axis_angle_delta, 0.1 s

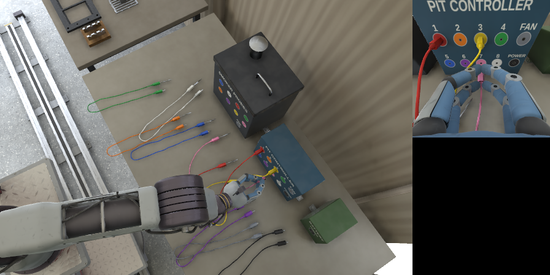R 806 -137 70, 94 5 -34, 5 -100 1, 0, tips 18 -5 146, 18 6 146, -18 8 147, -18 -9 147. Base. Camera 538 -224 1175, 15 29 -95, 88 -47 0

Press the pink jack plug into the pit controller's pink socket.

position: 0.4 0.0 0.0; thumb: 0.0 0.8 -0.4; index: 0.0 -1.2 -0.6; middle: 0.0 -1.5 -0.7; ring: 0.0 1.5 -0.7
base: 0.0 0.0 0.0
